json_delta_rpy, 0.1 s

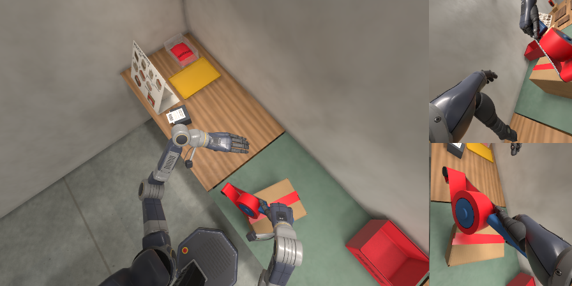R 495 64 416, 2 -19 -98, 70 70 -12, 0, tips 68 96 77, 22 47 81, 5 40 74, -12 40 69, -29 46 64. L 538 377 453, 42 -18 -89, -55 73 -41, 96, tips 15 25 116, 21 -119 116, 4 -120 117, -12 -120 114, -28 -113 96. Base. Camera 346 200 1266, 18 28 -94, 77 -63 -4

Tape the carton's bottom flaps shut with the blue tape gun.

{"right": {"position": {"x": -1.6, "y": -1.6, "z": -7.2}, "rotation": {"roll": 2.5, "pitch": 4.0, "yaw": -3.7}}}
